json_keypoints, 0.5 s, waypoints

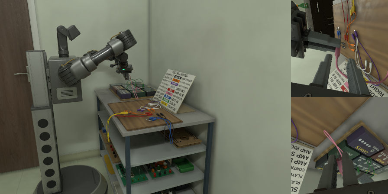R 497 57 223, 29 41 -86, -82 58 0, 11. L 505 132 249, -1 -89 -46, 29 44 -85, 28. Base. Camera 39 -1516 501, 35 90 -26, 93 -36 0
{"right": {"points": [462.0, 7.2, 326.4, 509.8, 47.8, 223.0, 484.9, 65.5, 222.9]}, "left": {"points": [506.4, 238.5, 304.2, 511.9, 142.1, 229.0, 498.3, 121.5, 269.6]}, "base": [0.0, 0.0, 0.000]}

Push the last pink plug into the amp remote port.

{"right": {"points": [462.1, 6.8, 326.5, 505.7, 50.5, 223.2, 489.4, 62.0, 223.1]}, "left": {"points": [505.0, 211.0, 289.2, 509.4, 112.9, 216.3, 495.9, 93.2, 257.4]}}
